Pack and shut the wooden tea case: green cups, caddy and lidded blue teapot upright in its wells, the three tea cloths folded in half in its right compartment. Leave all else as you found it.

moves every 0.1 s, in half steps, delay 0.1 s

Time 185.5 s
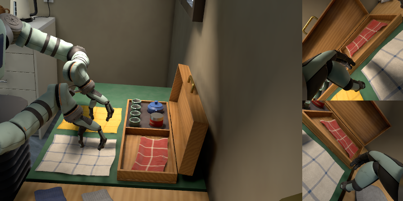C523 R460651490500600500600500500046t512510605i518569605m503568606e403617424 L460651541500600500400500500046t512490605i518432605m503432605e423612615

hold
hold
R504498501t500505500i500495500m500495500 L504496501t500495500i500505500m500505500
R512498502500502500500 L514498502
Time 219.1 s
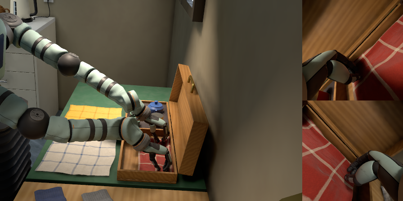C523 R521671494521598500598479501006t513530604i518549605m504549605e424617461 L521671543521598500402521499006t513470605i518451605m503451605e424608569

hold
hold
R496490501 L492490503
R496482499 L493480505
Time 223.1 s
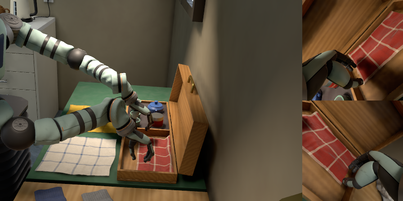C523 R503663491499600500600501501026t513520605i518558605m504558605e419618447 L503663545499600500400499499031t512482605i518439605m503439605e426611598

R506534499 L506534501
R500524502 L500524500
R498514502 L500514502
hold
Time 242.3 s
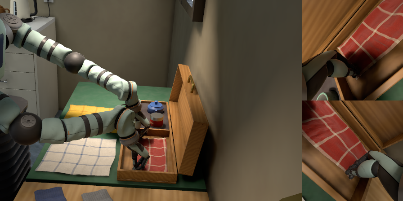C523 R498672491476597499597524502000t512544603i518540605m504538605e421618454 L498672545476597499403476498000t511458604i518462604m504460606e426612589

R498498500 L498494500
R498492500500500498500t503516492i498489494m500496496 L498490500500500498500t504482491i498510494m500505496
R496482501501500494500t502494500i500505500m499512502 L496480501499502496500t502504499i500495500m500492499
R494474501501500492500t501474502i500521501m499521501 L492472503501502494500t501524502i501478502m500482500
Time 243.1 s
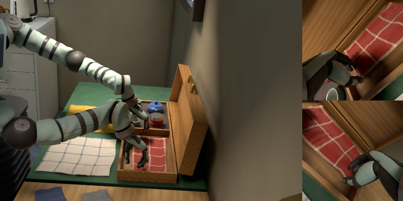C523 R496664492485599500599515501032t513519605i519562605m503564606e418619447 L495663545486599500401486499032t513482605i519439606m503436606e426613598

R480470503500500490500i499503500 L479472497498500490500
R482474503501500492500 L482476499501500492500
R488482502499500494500 L486482500501500494500
R492488501 L490488502
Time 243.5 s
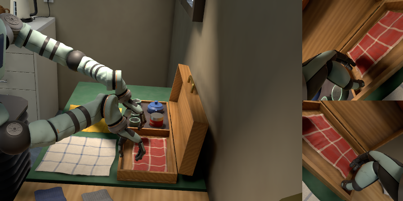C523 R493659492493600500600507501040t513513604i518565605m503566605e416619443 L492658544492600500400492499040t513487605i518434605m503434606e425614603

L494492501
R498496500500500500500
hold
hold
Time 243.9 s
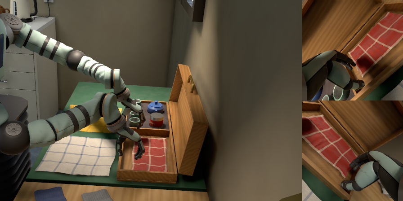C523 R492658492493600500600507501040t513513604i518565605m503566605e416619442 L492658544492600500400492499041t513487605i518434605m503434606e425614603

R488496502500500498500 L490498500
R478496500 L478496500500500498500
R461494498500502498500 L461494498499502496500e495506519
R445494497500502498500 L447494496499502496500
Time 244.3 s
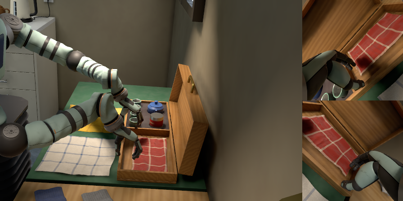C523 R488658492494600500600506501040t513513604i518565605m503566605e414620439 L487658544494600500400494499041t513487605i518434605m503434606e424615606

R432492495501502496500 L434492494499502496500
R424492494501502496500 L426492494499502496500
R420492495499502496500 L424494492501502496500
R422492494499502496500 L424496492502502498500
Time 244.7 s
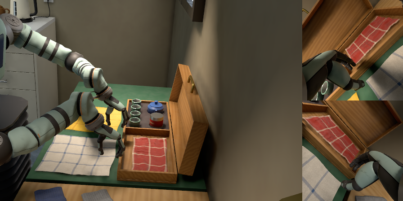C523 R472657490498600500600502499040t513513604i518565605m503566605e405623431 L472656542498600500400498501041t513487605i518434605m503434606e420620611

R422498494499502496500e462504468 L424500494500502498500
R422506496 L426508496499502496500
R425518498500500500500 L429518497
R427528502 L431526499e481526507
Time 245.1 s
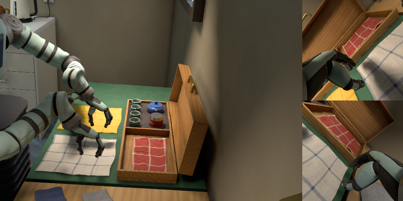C523 R455659489501600500600499498040t513513604i518565605m503566605e396625424 L456659541501600499400501502041t513487605i518434605m503434606e415626614

R438530502 L439530502
R450528502 L452528502
R466520501 L466520501
R478510502 L478512502
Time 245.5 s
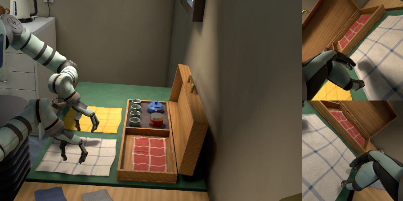C523 R444665489501600500600500499040t513513604i518565605m503566605e388629422 L445665541501600500400501502041t513487605i518434605m503434606e411631615

R488504502
L496498501
hold
hold
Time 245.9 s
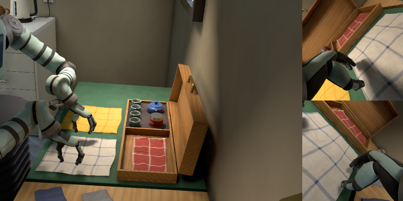C523 R443666489500600500600500498040t513513604i518565605m503566605e387630422 L444666541500600500400500502041t513487605i518434605m503434606e410631615

R498500500 L498500502
R498502500 L498504502
R500508500 L498510500
R500514502 L500514500
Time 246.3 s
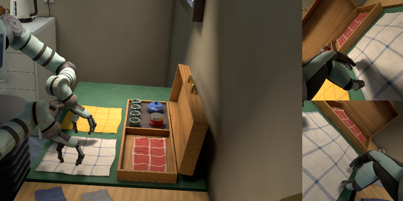C523 R443667489500600500600500499040t513513604i518565605m503566605e387630422 L444667541500600500400500502041t513487605i518434605m503434606e410632615

R500518502 L500518500
R500518500 L498520502
R500518500 L498518502500498500500
R500516500 L498516500
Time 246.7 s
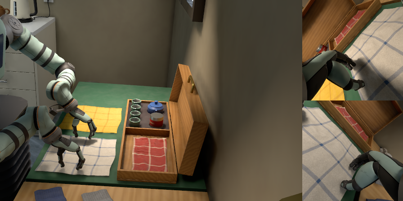C523 R444672489500600500600500498040t513513604i518565605m503566605e386632423 L444672541500600500400500502041t513487605i518434605m503434606e409633615

R500510502 L500510500
R498504500 L498506502
R498500500 L498502502
hold
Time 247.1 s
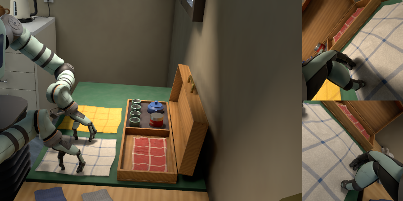C523 R444674489500600500600500498040t513513604i518565605m503566605e385632423 L445674541500600500400500501041t513487605i518434605m503434606e408633615

hold
hold
Lm500500499
hold
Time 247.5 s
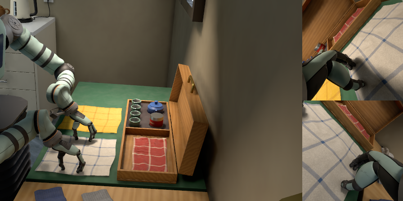C523 R444674489500600500600500499040t513513604i518565605m503566605e385632423 L445674541500600500400500501041t513487605i518434605m503434605e408633615

R498500502 L498500500
L498500500
R498502500 L498502500
Lm500501501
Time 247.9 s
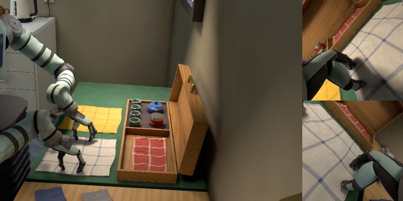C523 R444674489500600500600500498040t512513604i518565605m503566605e385632423 L445674540500600500400500501041t512487605i518434605m503434605e408634615

Lt501499500i500501500
Lm501501501
Rt501499500
hold
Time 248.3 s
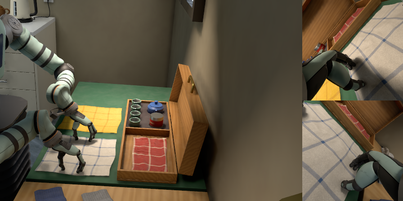C523 R444674489500600500600500498040t512513604i518565605m503566605e385632423 L445674541500600500400500501041t513487605i518435605m503434605e408634615

hold
Rm500500501 L498502500
hold
hold
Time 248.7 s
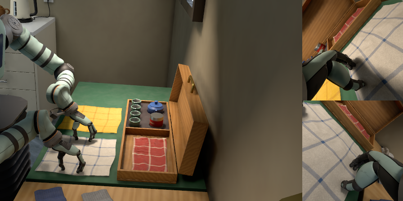C523 R444674489500600500600500499040t513513604i518565605m503566605e385632423 L445674541501600500400501501040t513487605i518435605m504434605e408634615

Rt500505500i500495500m500495500 Lt500495500i500505500m500505500
R498502500500502498500
R496500501 L498500500i500505500
R496502501500500498500t501500500i500495500m500495500 Lt500495500i500505500m500501500
